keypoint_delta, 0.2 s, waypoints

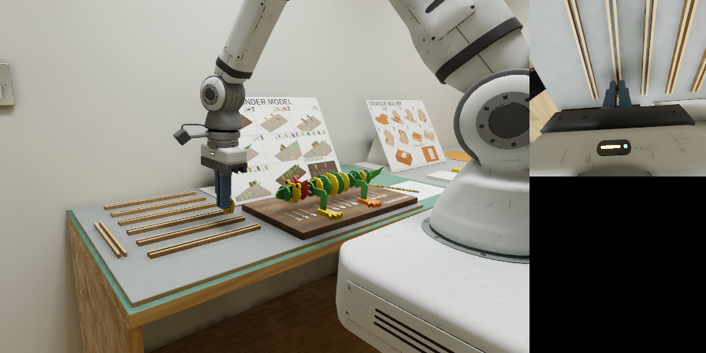R -84 232 707, 0 100 0, -61 -1 79, 4. Base. Camera 293, 1 24 97, 100 -2 0

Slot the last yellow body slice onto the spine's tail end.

R503451502497500504503500497 B500500500
